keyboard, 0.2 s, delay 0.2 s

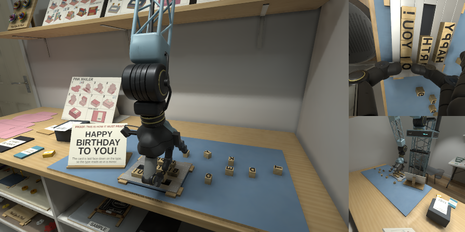R -44 324 443, 7 98 17, 36 -18 91, 17, tips 0 -22 158, 30 113 166, 0 18 160, -30 113 166. Camera 374, -1 31 95, 100 3 0

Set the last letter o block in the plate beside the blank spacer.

> a1 i3 l1 x15
